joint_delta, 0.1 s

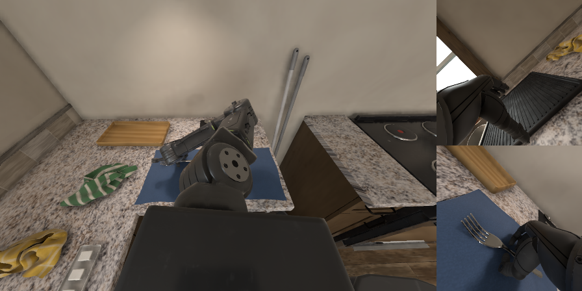R joints -55 71 21 118 25 -79 117, 286 -524 917, 1 0 -100, 12 -99 0, 11, tips 15 23 91, 15 56 92, 6 37 62, -8 34 55, -18 33 50. L joints -23 41 -10 142 -14 -52 50, 419 229 1023, 52 -1 -85, -85 0 -52, 81, tips 13 10 103, 18 -89 104, 3 -90 105, -11 -90 102, -24 -88 86. Torso joints 841. Base. Head -86 46. Camera 57 -81 1512, 5 -69 -72, -100 -7 0

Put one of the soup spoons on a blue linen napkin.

R486489532514505487483499t500500500i500500500m500500500r499500501l500500500 B500500500
